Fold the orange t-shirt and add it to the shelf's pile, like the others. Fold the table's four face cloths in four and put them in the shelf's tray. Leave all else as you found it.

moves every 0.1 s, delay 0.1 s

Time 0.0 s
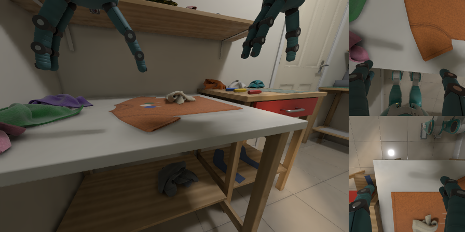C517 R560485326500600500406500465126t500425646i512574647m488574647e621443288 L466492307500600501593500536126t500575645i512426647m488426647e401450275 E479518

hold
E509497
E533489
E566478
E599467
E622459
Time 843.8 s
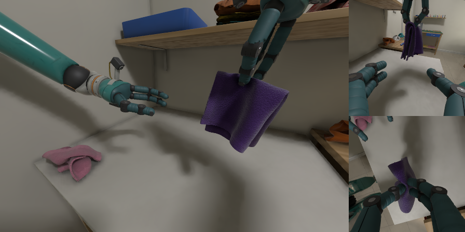C524 R532503306481598509571507570003t500489645i512509647m488511647e595449245 L489520321594524477476500403079t500549645i512452647m488452646e392455300 E526524

hold
hold
hold
hold
hold
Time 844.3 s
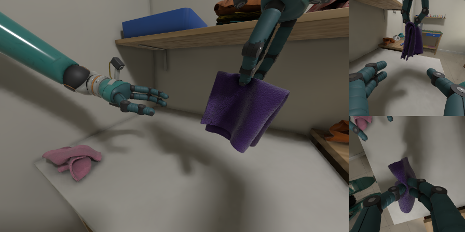C524 R532503306481598509571507570003t500489645i512509647m488511647e595449245 L489520321594524477476500403079t500549645i512452647m488452646e392455300 E526524

hold
hold
hold
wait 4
L503500499t500499500i500501500m500501500
L507500498500501500500
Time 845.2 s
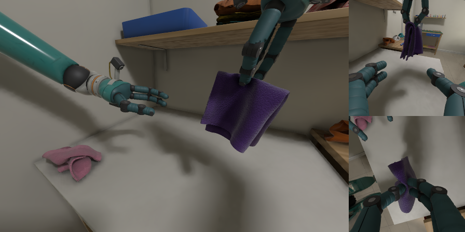C524 R532503306481598509571507570003t500489645i512509647m488511647e595449245 L489520321594524477476500403079t500549645i512452647m488452646e392455300 E526524

L512501497500501499500
L515501497500501499500
L517501497499502499500
L518501496499502499500
L518501495500502499500
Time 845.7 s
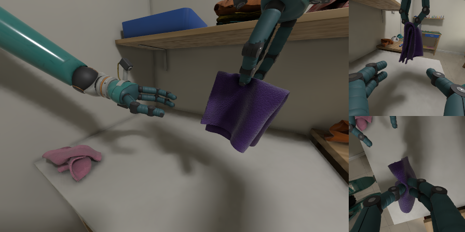C524 R532503306481598509571507570003t500489645i512509647m488511647e595449245 L497520320594522474473500404078t500548645i512453647m488453646e397458304 E526524

L518500495500502498500
L518501495
L518501495500501499500
L518500494500502499500
L518500494499502499500
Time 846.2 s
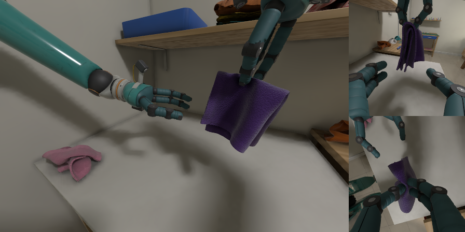C524 R532503306481598509571507570003t500489645i512509647m488511647e595449245 L507521317594520471470500405078t500548645i512453647m488453646e403461307 E526524

L518500493
L518501493500501499500
L517501493
L517501494500501500500
L516500494e513501505
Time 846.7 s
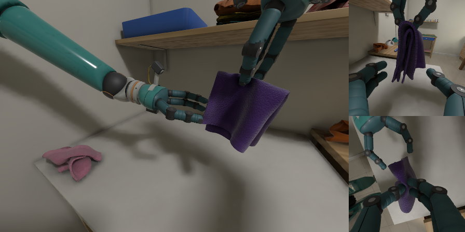C524 R532503306481598509571507570003t500489645i512509647m488511647e595449245 L517521313593518468468500405078t500548645i512453647m488453646e409463310 E526524

L515500494500501499500
L512500494
L509500496
L504500498
hold
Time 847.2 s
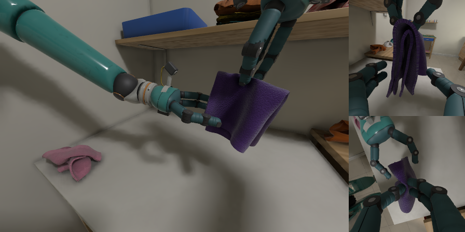C524 R532503306481598509571507570003t500489645i512509647m488511647e595449245 L523521310593517467467500406078t500548645i512453647m488453646e413464312 E526524

L500500500
hold
Lt500497500i500504500m500505500
Lt500496500i500505500
Li500505500m500505500
Lt500497500i500505500m500505500
Lt500495500i500505500m500505500
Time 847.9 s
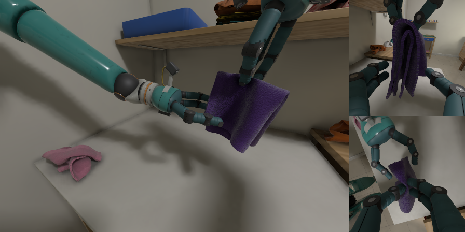C524 R532503306481598509571507570003t500489645i512509647m488511647e595449245 L523521310593517467467500406070t500544645i512457647m488458646e413465312 E526524

Li500505500m500505500
Lt500495500i500505500m500505500
Lt500495500i500505500m500505500
Lt500495500i500505500m500505500
Lt500495500i500505500m500505500
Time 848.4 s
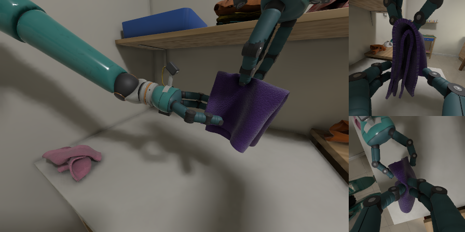C524 R532503306481598509571507570003t500489645i512509647m488511647e595449245 L523521310593517467467500406056t500538645i512464647m488464646e413464312 E526524

Lt500495500i500505500m500505500
Lt500495500i500505500m500505500
Lt500495500i500505500m500505500
Lt500495500i500505500m500505500
Lt500495500i500505500m500505500
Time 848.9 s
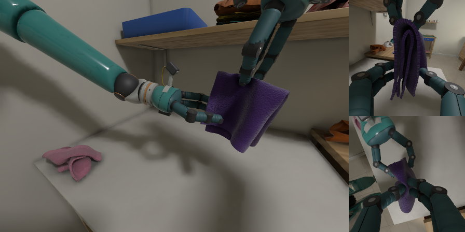C524 R532503306481598509571507570003t500489645i512509647m488511647e595449245 L523521310593517467467500406042t500531645i512471647m488471646e413464312 E526524

Lt500495500i500505500m500505500
Lt500495500i500505500m500505500
Lt500495500i500505500m500505500
Lt500495500i500505500m500505500
Lt500495500i500505500m500505500
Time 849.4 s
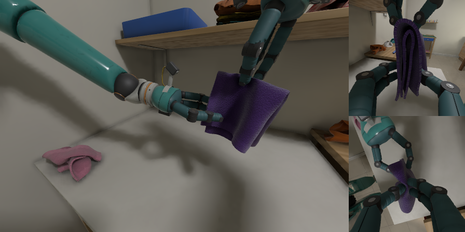C524 R532503306481598509571507570003t500489645i512509647m488511647e595449245 L523521310593517467467500406028t500523645i512478647m488478646e413464312 E526524

Lt500495500i500505500m500505500
Lt500495500i500505500m500505500
Lt500495500i500505500m500505500
Lt500495500i500505500m500505500
Lt500495500i500505500m500505500
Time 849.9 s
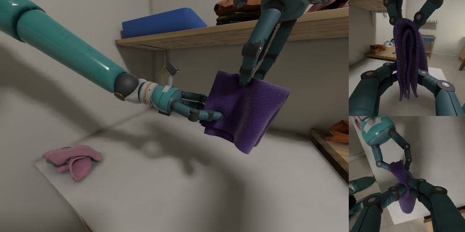C524 R532503306481598509571507570003t500489645i512509647m488511647e595449245 L523521310593517467467500406014t500516645i512485647m488485647e413464312 E526524

Lt500495500i500506500m500505500
Lt500495500i500506500m500506500
Lt500494499i500507499m500506499
Lt500498499i500508499m500507499
Li500509499m500508499
Li500504498
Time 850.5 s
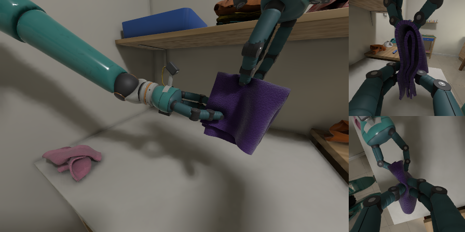C524 R532503306481598509571507570003t500489645i512509647m488511647e595449245 L523521310593517467467500406009t500515647i512490649m488489648e413464312 E526524

Lm500509499
Lm500509498
Lt500494498i500507498m500506497
Lt500490496i500511497m500508496
Lt500486494i500513495m500511494
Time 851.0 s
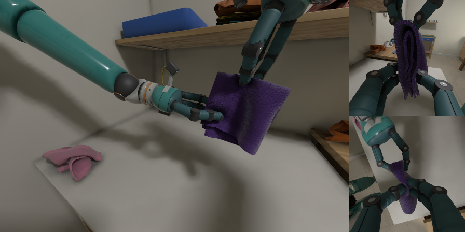C524 R532503306481598509571507570003t500489645i512509647m488511647e595449245 L523521310593517467467500406008t500516647i512491648m488492648e413464312 E526524

Lt500485494i500513495
hold
hold
Li500511495
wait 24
Rt500504498i500496498m500494497
Rt500496500i500505499m500502499
Rt500487501i500514500m500511500
Rt500485501i500516500m500514500
